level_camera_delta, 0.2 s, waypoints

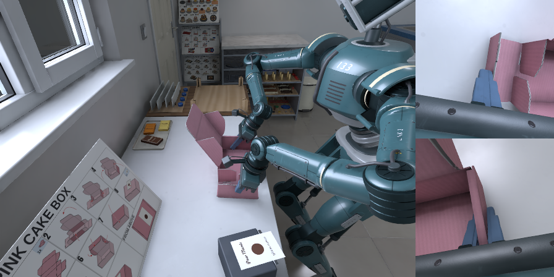R 90 619 896, -55 83 5, 10 0 99, 9. L 80 574 580, -29 93 22, 16 -18 97, 0. Base. Camera 641, -2 54 84, 100 4 0

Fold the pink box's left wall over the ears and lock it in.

R498512501500499502499 L499506498501501500501 B500500500
